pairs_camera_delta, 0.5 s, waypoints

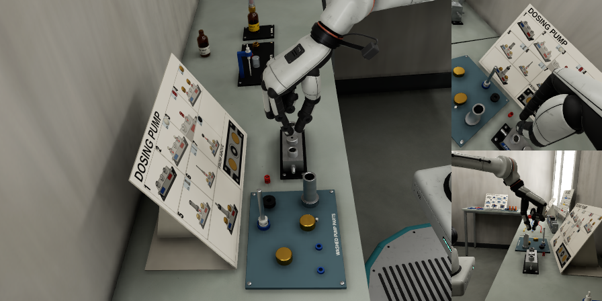R 145 -52 1007, 12 75 65, -97 22 -7, 0, tips 21 52 176, 23 76 179, 9 62 102, -14 57 91, -30 55 82. Camera 793, -14 -75 -65

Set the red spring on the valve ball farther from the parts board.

position x=-43 y=+59 z=+39 rotation rx=+5.0 ry=+26.3 rz=+22.3 grip=+25 thumb thumb_x=+0 thumb_y=-18 thumb_z=+0 index index_x=-2 index_y=+23 index_z=-1 middle middle_x=+0 middle_y=+0 middle_z=+3 ring ring_x=+0 ring_y=+0 ring_z=+3 little little_x=+0 little_y=+0 little_z=+2
